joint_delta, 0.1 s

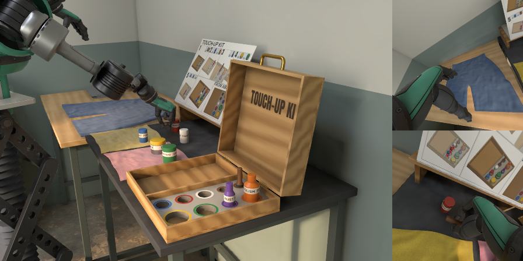R joints 46 27 -66 76 14 -70 93, 577 -162 45, 9 11 -99, 79 -61 1, 3, tips 15 33 124, 16 58 125, 7 45 67, -10 42 59, -22 41 54. L joints 67 71 -48 116 -112 82 -141, 479 287 383, 0 0 -100, -100 1 0, 96, tips 15 12 123, 21 -106 124, 4 -106 125, -13 -107 122, -28 -104 102. Torso joints 385. Base. Camera -451 -1261 509, 70 64 -31, 66 -75 -3

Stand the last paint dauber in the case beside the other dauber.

R502525512547513472490497t501505499i501495498m500500500r500500500l500500500 B500500500
